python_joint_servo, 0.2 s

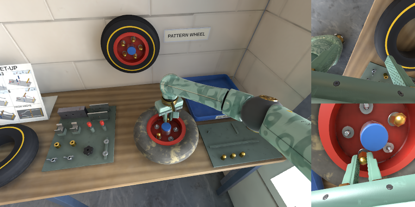R joints 64 18 -78 64 93 -96 -121, 526 -132 107, 0 0 -100, -27 96 0, 17. L joints 92 93 -110 99 -117 84 82, 317 554 201, -1 0 -100, 98 18 -1, 96. Torso joints 457. Base. Head -9 47. Camera 111 -12 674, 67 -10 -73, -15 -99 0
right.servo_j([1.115, 0.317, -1.361, 1.115, 1.627, -1.679, -2.116])
right.gripper.move(0.017)
left.servo_j([1.612, 1.628, -1.917, 1.729, -2.047, 1.458, 1.438])
left.gripper.move(0.096)
torso.move(0.457)
base.move(0.000, 0.000, 0.000)
head.move(-0.151, 0.822)

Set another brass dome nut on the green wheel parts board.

right.servo_j([1.120, 0.320, -1.360, 1.122, 1.633, -1.686, -2.102])
right.gripper.move(0.011)
head.move(-0.154, 0.821)
